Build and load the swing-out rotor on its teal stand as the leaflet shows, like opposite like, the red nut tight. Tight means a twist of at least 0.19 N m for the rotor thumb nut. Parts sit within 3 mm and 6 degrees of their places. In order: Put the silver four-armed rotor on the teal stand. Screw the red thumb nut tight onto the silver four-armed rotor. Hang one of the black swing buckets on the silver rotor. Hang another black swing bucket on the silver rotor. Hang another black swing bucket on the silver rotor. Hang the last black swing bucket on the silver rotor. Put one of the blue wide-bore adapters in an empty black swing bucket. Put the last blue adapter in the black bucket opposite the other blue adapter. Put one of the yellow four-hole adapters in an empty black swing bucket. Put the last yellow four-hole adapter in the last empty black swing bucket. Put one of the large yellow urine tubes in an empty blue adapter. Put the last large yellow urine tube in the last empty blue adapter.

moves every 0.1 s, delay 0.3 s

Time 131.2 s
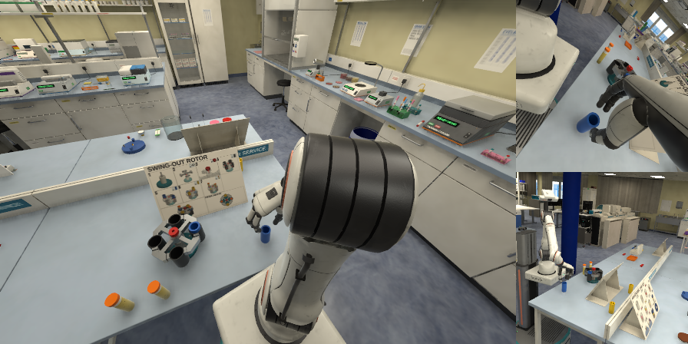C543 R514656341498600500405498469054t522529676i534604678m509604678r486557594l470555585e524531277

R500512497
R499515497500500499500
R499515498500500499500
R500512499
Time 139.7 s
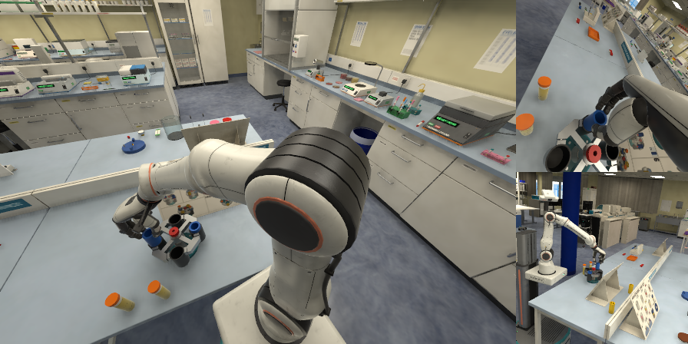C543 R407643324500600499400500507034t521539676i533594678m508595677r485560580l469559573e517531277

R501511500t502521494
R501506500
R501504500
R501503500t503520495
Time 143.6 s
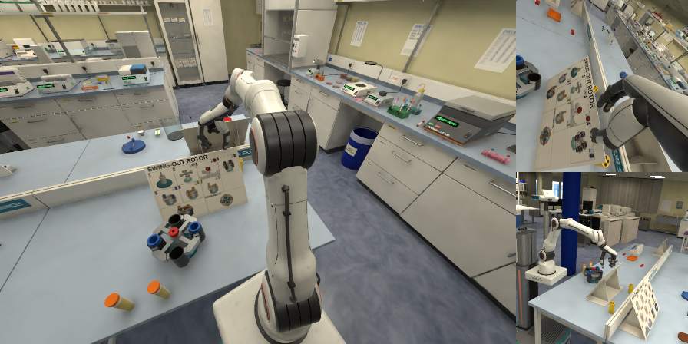C543 R460608414500600500402500521054t521529676i534604678m509604678r486557594l469555584e515539310

R517521545501505500500
R514530542501505500500
R511536537501505500500
R509543531502504500500
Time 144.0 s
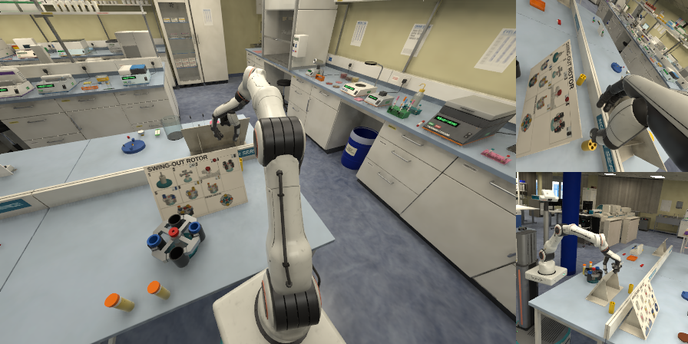C543 R469611435499600499404500528054t521529676i534604678m509604678r486557594l469555584e516550327

R507547524502504500500
R504549517502504500500
R503549512502503500500
R502545507502502500500
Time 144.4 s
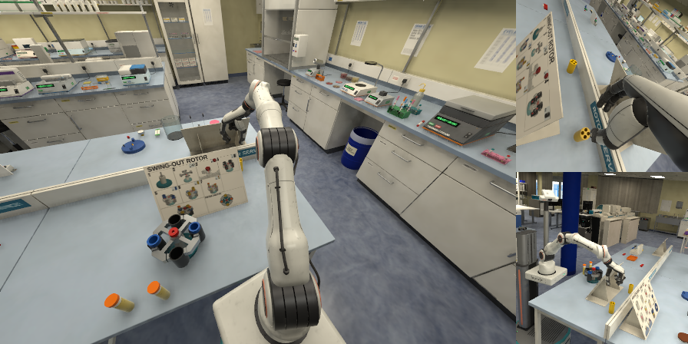C543 R474628450499600498406500534054t521529676i534604678m509604678r486557594l469555584e517563341

R500537503
R499527500501501500500
R499519499
R500509499
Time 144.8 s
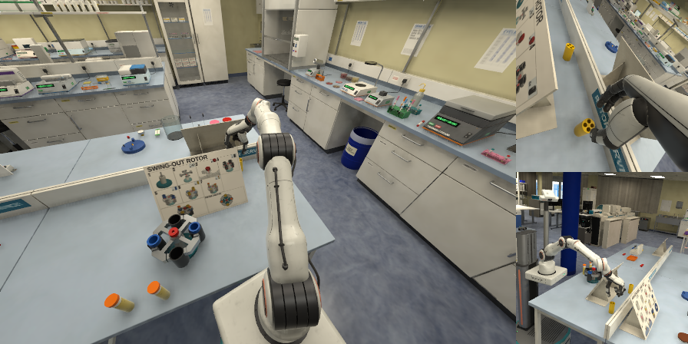C543 R475649456500600499407500538054t521529676i534604678m509604678r486557594l469555584e517571346

hold
hold
hold
hold
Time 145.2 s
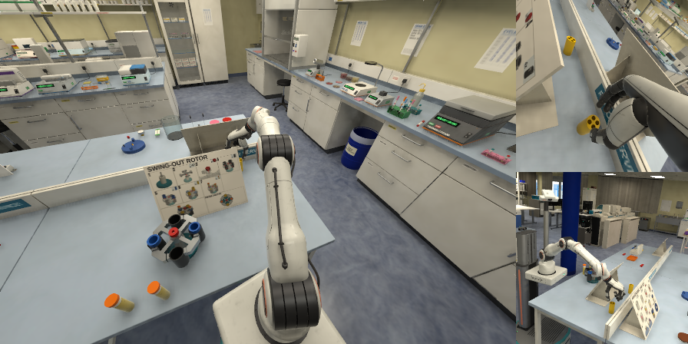C543 R475656456500600499408500538054t521529676i534604678m509604678r486557594l469555584e517572347

hold
hold
R499499498
hold
R499499498
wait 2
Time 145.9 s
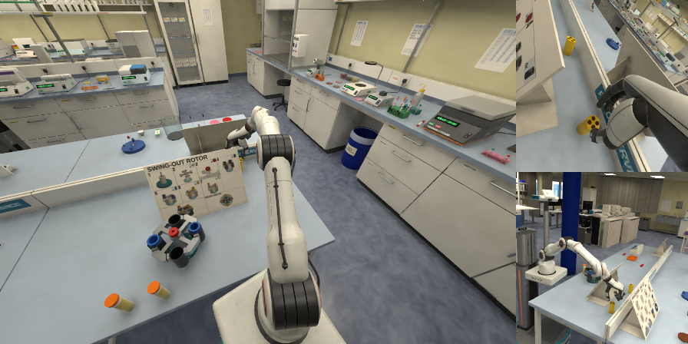C543 R475656456499600500408500538054t521529676i534604678m509604678r486557594l469555584e517572347

hold
R503505498t501497500i500503500m500503500
R505511497501500500500
R504515497
R502514498
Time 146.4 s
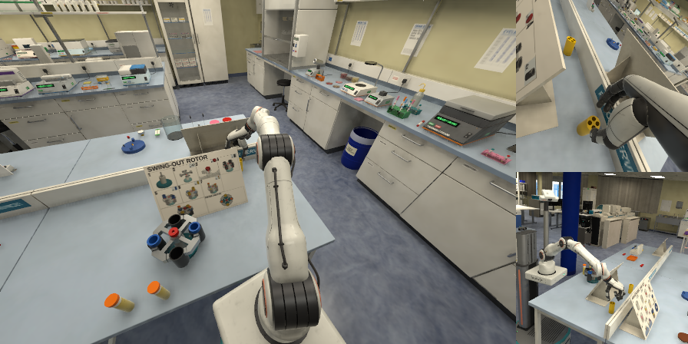C543 R475656456500600500408500538054t521529676i534604678m509604678r486557594l469555584e517572347

R501512499
R500509499
R500504499
hold
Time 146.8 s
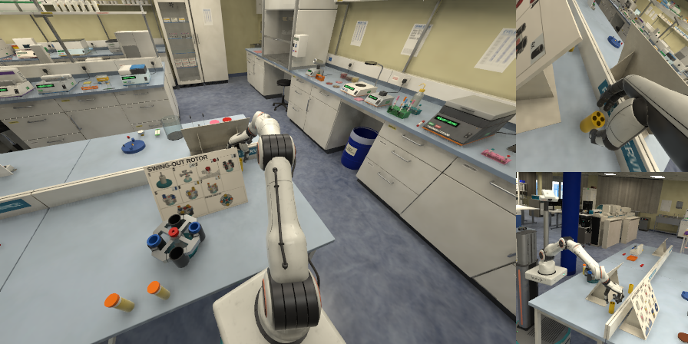C543 R476663455500600500408500538059t522526676i534607678m509607678r486557594l469555584e517572347

hold
Rt500503500i500498500m500497500
Rt500508500i500492500m500492500
Rt500512500i500489500m500488500
Rt500510500i500489500m500489500
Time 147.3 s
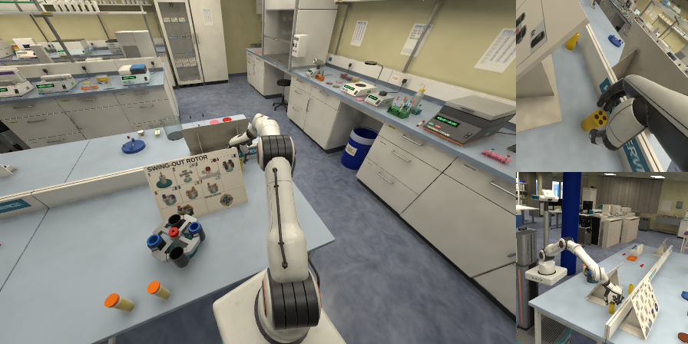C543 R476665455500600500408499538059t522526676i534607678m509607678r486557594l469555584e517573348

Rt500507499i499497500m500497499r500501499l501500499
Rt501519495i498492498m500491496r500500496l501501497
Rt503533490i498487496m499485494r500500496l501501496
Rt503534488i498484495m499482493r500500496l501501496
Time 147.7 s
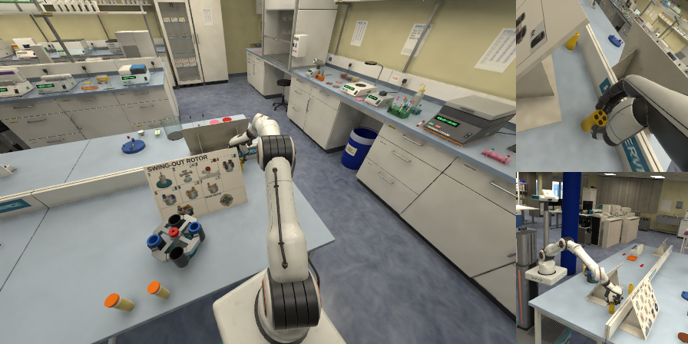C543 R476665455500600500408499538037t522537676i534595678m509596678r486557594l470555584e517573348

R500498499t503534488i498482495m499480493r500500496l501501497
R500495499t502528491i498485496m500483494r500500496l501501497
R500491499t501520494i499488497m500487496r500501496l500501497
R500484499t501519495i499490498r500501496l500501497
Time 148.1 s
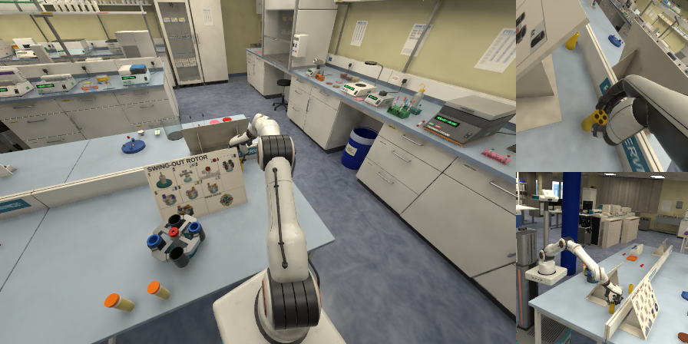C543 R476665455500600500408499538033t522541675i533595677m508596677r486557589l470557580e517573348

R500479499t501517496i499491498m500489497r500501496l500501497
R500473499t501518495r499501496l500501497
R501471498t501520495l500501497
R500472498t501521494m500489496r499502498
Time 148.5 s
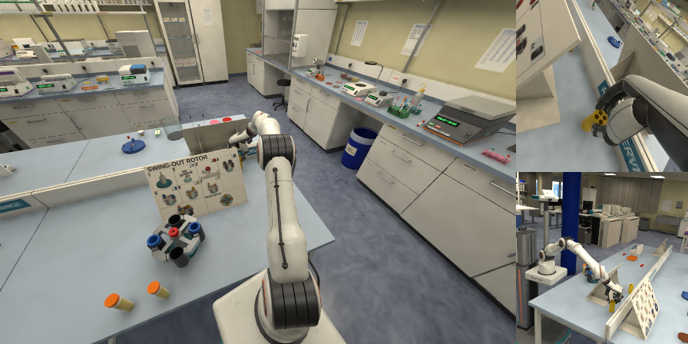C543 R476660455499600501408499538034t522540676i534594678m508596677r486558584l470558576e517572347

R500479499r500502498
R500487499t501520495
Rt501519495r500502499
hold
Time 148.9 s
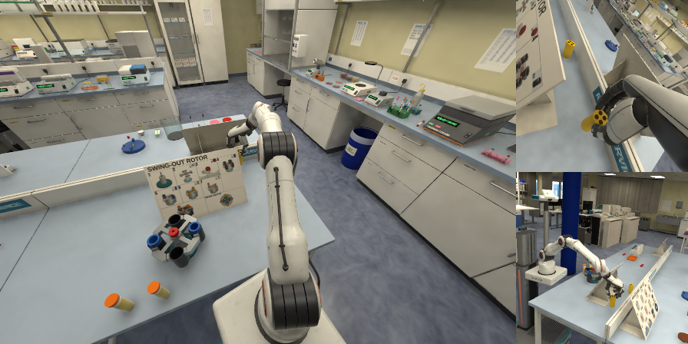C543 R477649455500600501408499538034t521539676i534594678m508595678r486559580l469559573e517569345

hold
R500488499
R500476499
R500463498
R499458496500501500500
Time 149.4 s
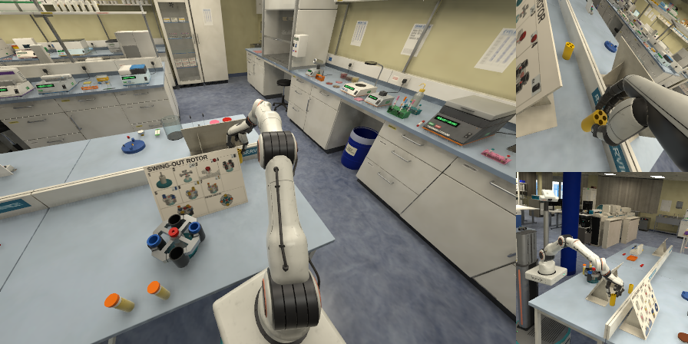C543 R477647455500600500408499538034t521539676i534594678m509595678r486561580l469559572e517568345

R498452494500502500500
R497449491499503500500
R495448487499503500500
R494448484500503500500
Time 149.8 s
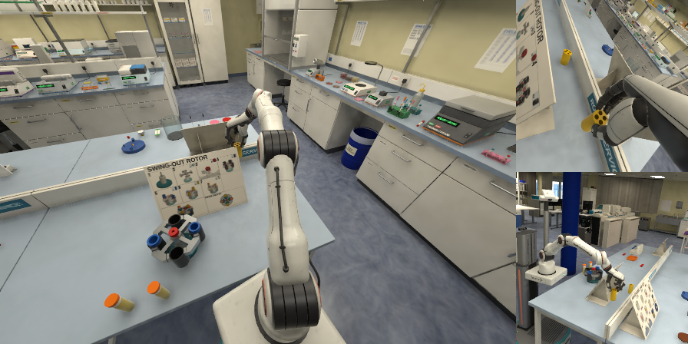C543 R476633455499600501408499539034t521539676i534594678m509595678r486561580l469559572e518566343

R492452478500504500500
R490455473499505500500
R487462466499505500500
R484469461500505500500
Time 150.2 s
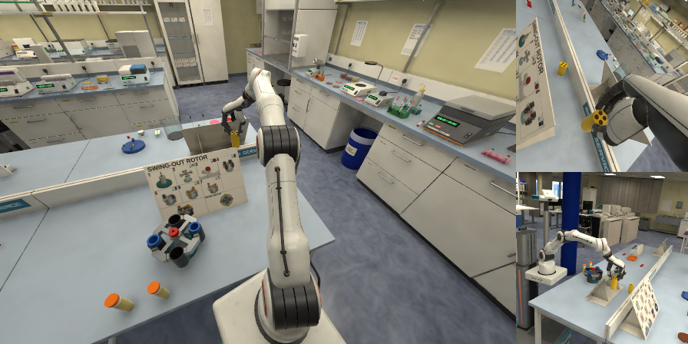C543 R475612450499600501410499543034t521539676i534594678m509595678r486561580l469559572e517560338

R482477456500505499500
R481485453499505499500
R480493452499505500500
R478498453500505500500
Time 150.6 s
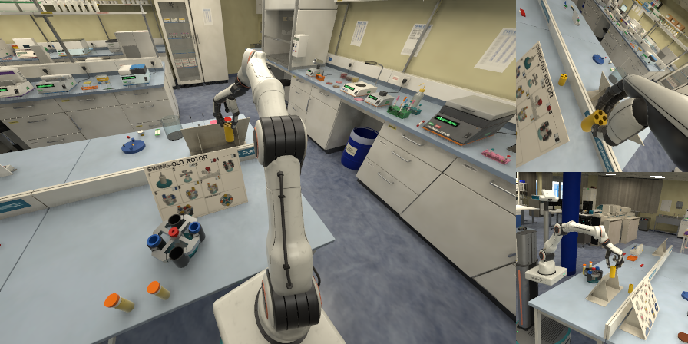C543 R469595436499600501414499550034t521539676i534594678m509595678r486561580l469559572e516546322

R476503452500505500500
R476507454499505500500
R476511455499505500500
R477514456499505500500
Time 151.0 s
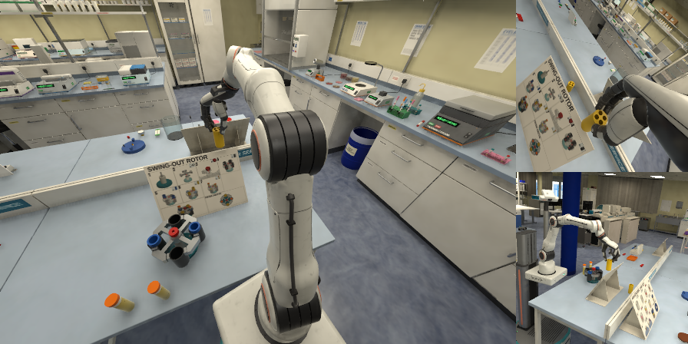C543 R459592416499600501418499557034t521539676i534594678m509595678r486561580l469559572e516536301

R476518457500504501500
R476520459500504501500
R476522460499504500500
R476522461499504500500
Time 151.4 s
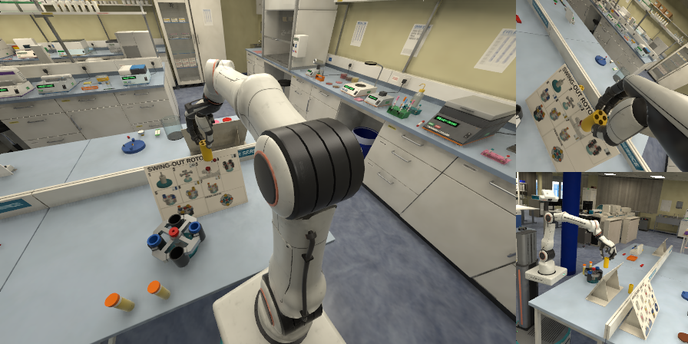C543 R449597397500600500423499564034t521539676i534594678m509595678r486561580l469559572e518532284

R476524460500504500500
R476523460500503500500
R477523460500502501500
R477524461499502501500
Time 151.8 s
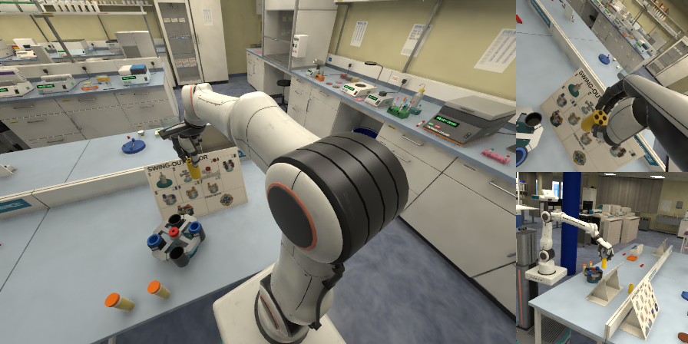C543 R437607379499600500428499569034t521539676i534594678m509595678r486561580l469559572e522531275

R477526462
R479526466
R483525471
R487522478
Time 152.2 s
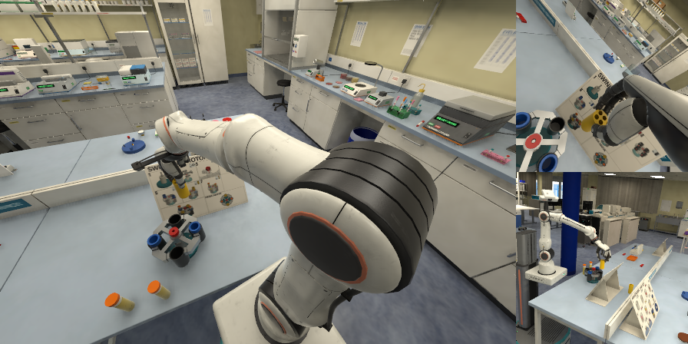C543 R427618362499600501431499572034t521539676i534594678m509595678r486561580l469559572e525531271

R492518486
R497513493
R500507497
R500502499
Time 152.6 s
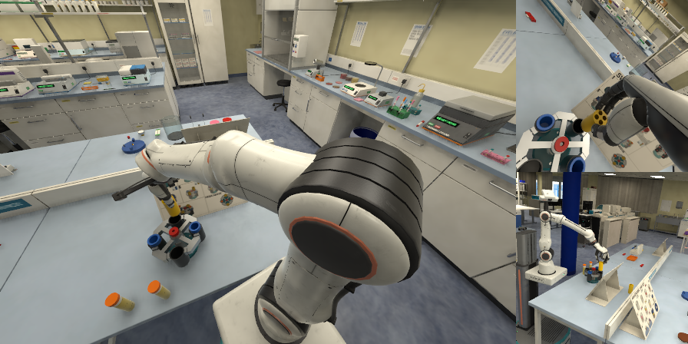C543 R418629350499600501431499572034t521539676i534594678m509595678r486561580l469559572e525531272

hold
hold
hold
hold
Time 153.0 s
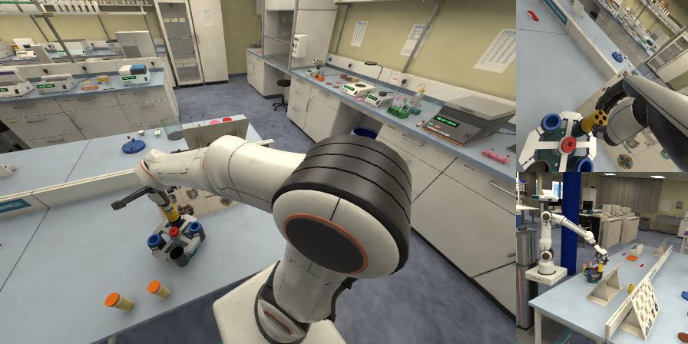C543 R417633348499600500431499572034t521539676i534594678m509595678r486561580l469559572e523531273

R502499500
R503499501
hold
R501499501
hold
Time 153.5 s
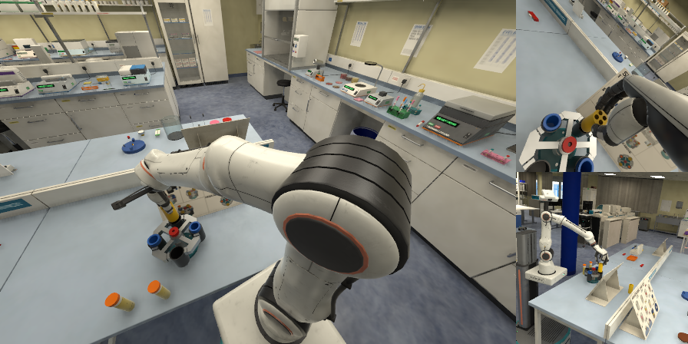C543 R417633348499600500431499572034t521539676i534594678m509595678r486561580l469559572e524531273

hold
R500503500501500500500
R499507500501501499500
R499508500
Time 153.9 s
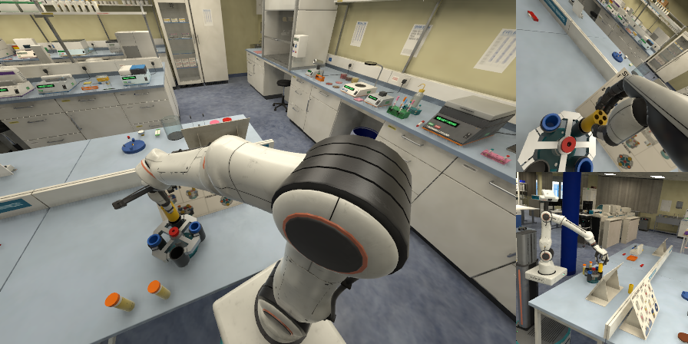C543 R417633348499600500431499572034t521539676i534594678m509595678r486561580l469559572e523531273

R500506501
R501506500
R502508500
R501512500t502518495i498492498m500490496
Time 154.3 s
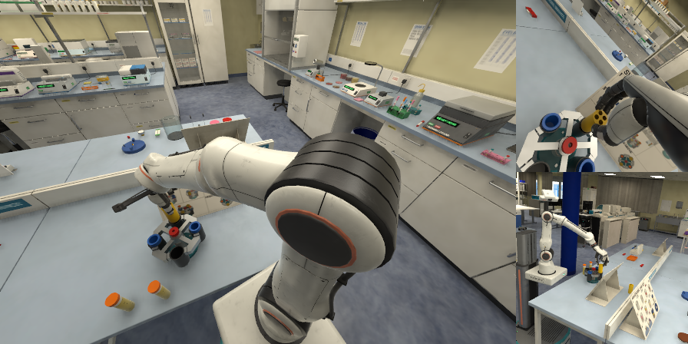C543 R417636348500600501432499573034t521539676i534594678m509595678r486561580l469559572e522531274

R501517500
R501520500
R501522500t502519495m500489497
R501521500
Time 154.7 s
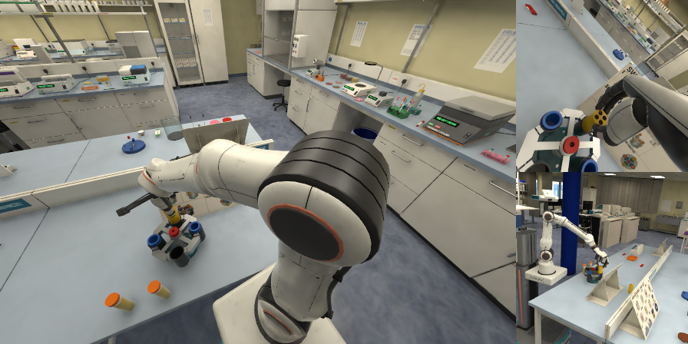C543 R416641348500600501432499573034t522539676i534594678m509595678r486561580l469559572e520531275

R501517500t502520495i499491498
R502511500
R502507500
R501504500t501518495i499492498
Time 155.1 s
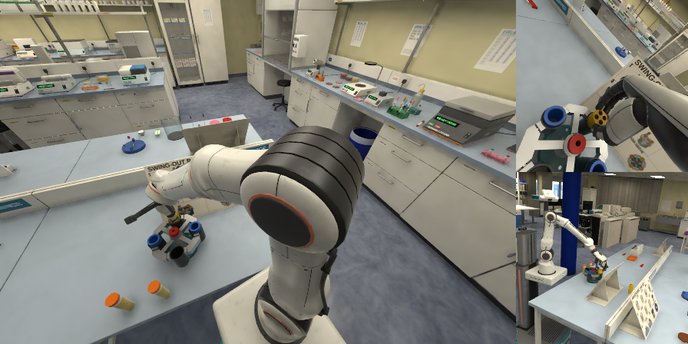C543 R416650348500600501432500573034t522539676i533594678m509595678r486561580l469559572e516531278

R501503500m500490496
Rt501517496
Ri499493498
hold
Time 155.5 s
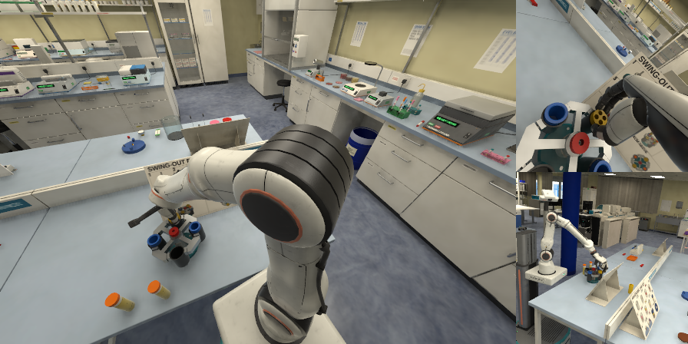C543 R416654348500600501431499573034t522539676i534594678m509595678r486561580l469559572e514531279

hold
Rt500509498i499496499m500495498
R501499500t500501500i500500501m500500501
R501498500t500499500i500501500m500501500
R501497500t500499500i500502500m500502500
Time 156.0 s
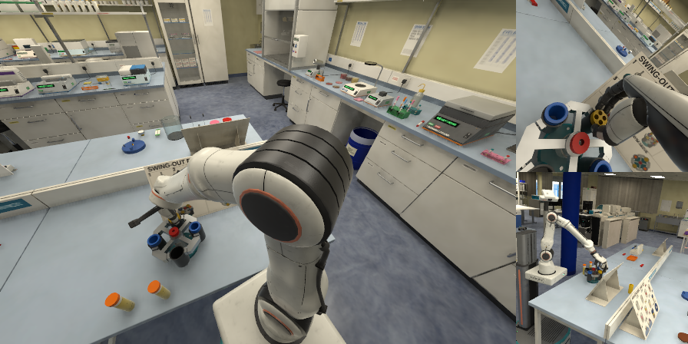C543 R417654348500600501432499573034t522539676i534594678m509595678r486561580l469559572e514531280

R501490500t500498499i500502499m500502499
R501482500t500498500i500503500m500503500
R501475500t500493500i500507500m500506500r500497504l500498504
R501471500i500507500r500496505
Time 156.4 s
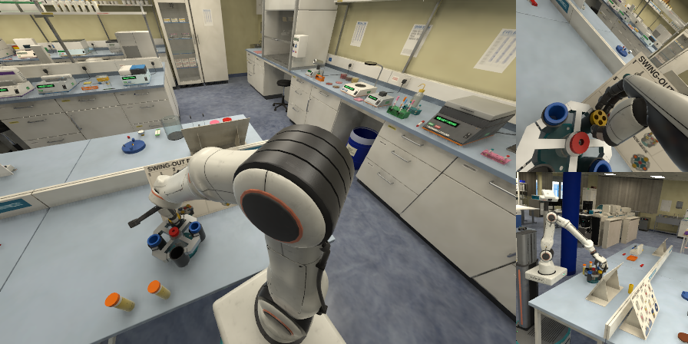C543 R417653348500600501432499573038t522537676i534595678m509597678r486561580l469559572e514531279

R501468500t500495500r500498509l501498508
R501469500r500499505l501498506
R501474500r500500503l500500504
R501480500r500500503l500500502
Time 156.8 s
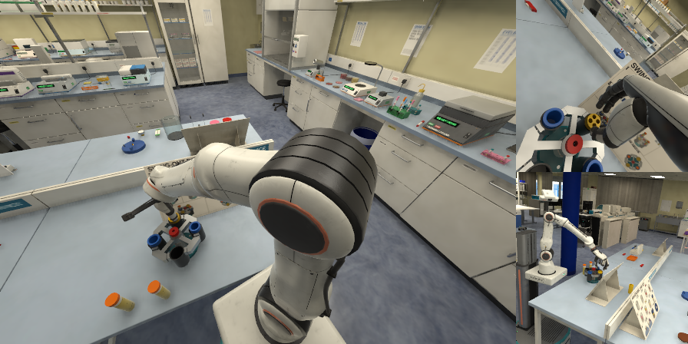C543 R417643348499600501432499573050t522531676i534602678m509603678r486558583l469557575e519531276

R501489500r500500503l501500503
Rr500500503l501499503
Rr500500503
hold
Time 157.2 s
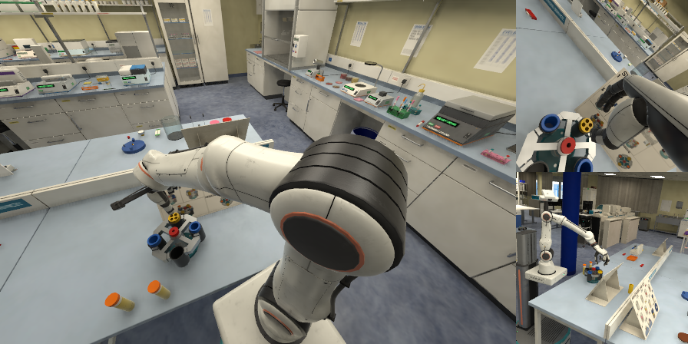C543 R417632348500600501432499573053t522529676i534604678m509604678r486558589l469556581e523531273

R501499500 B500501500
B501507502
B504518504
B507531507
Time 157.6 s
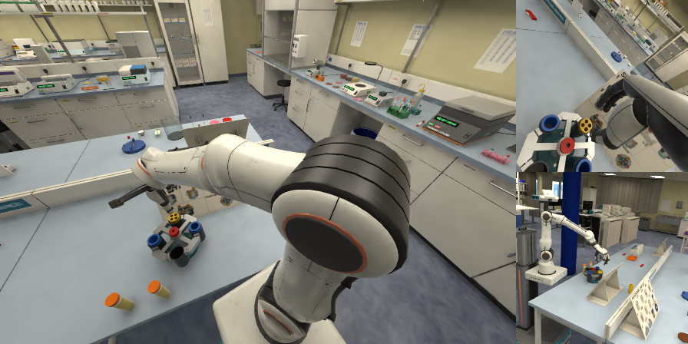C543 R417631348500600501432499573053t522529676i534604678m509604678r486557593l470555584e523531273

B509542511
B511551513
B512557514
B513561516
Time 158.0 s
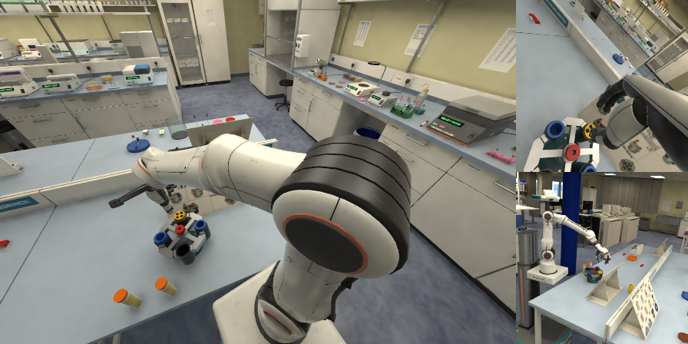C543 R416631348499600501432499573053t522529676i534604678m509604678r486557593l470555584e523531273

B513561516
B512558515
B511552513
B510544511
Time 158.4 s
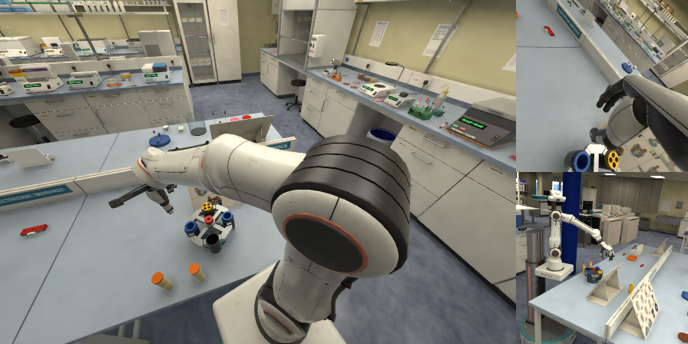C543 R417631348499600501432499573053t522529676i534604678m509604678r486557593l470555584e523531273

B508535509
B505522506
B502510503
hold
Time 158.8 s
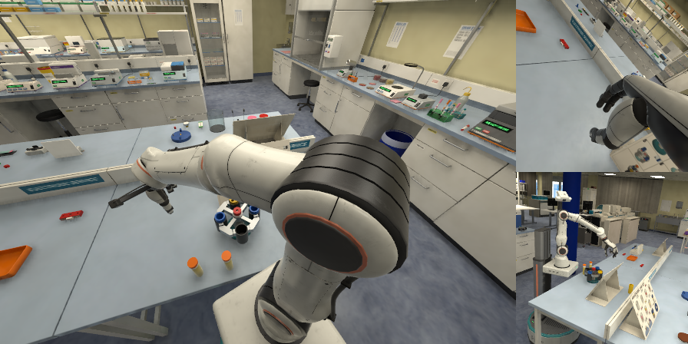C543 R417631348500600501432499573053t522529676i534604678m509604678r486557593l470555584e524531273

hold
hold
hold
R501488501500502500500t500496500i499503500m500503500
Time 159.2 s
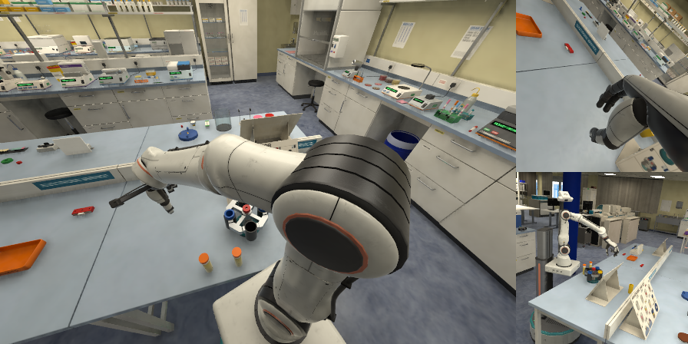C543 R417631349500600501432499573053t522529676i534604678m509604678r486557593l470555584e524531273

R503475503500505500500
R505464509500507500500m500503500
R507460516500510500500
R512462527500513500500
